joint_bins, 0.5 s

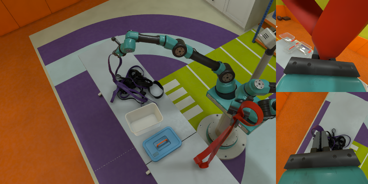R joints 30 38 27 143 -60 25, 693 -760 508, 40 -63 -66, -85 -53 0, 3. L joints -33 4 83 84 -59 72, 561 226 761, 90 44 -4, 44 -90 0, 11. Camera 1119 397 1805, -24 -49 -84, -82 57 -10

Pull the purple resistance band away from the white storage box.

136 132 157 131 141 142 1 128 128 128 128 128 128 18
